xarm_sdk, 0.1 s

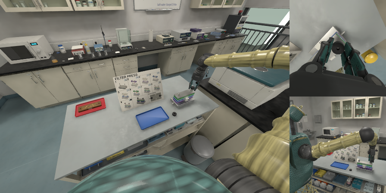R 683 -599 152, 0 1 -100, -77 -64 0, 34. Base. Head -14 44. Camera 130 -21 687, 70 -17 -70, -24 -97 0
arm.set_servo_cartesian([682.6, -598.8, 152.0, -179.8, 0.4, -50.0])
arm.set_gripper_position(256)
base.move(0.0, 0.0, 0.0)
head.move(-13.8, 44.0)

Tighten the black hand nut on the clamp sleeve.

arm.set_servo_cartesian([681.4, -601.2, 152.3, -180.2, 0.1, -77.0])
arm.set_gripper_position(183)
